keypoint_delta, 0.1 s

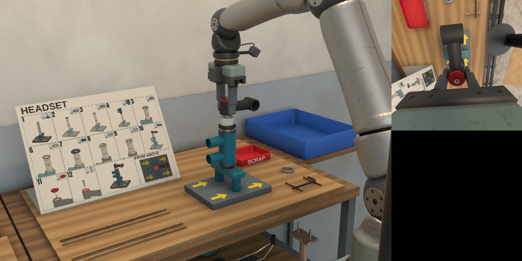R 74 323 1200, 0 100 0, 52 0 -86, 39. Camera 581, -1 30 95, 100 3 0

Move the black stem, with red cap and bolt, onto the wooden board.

R500493500506500491494500509
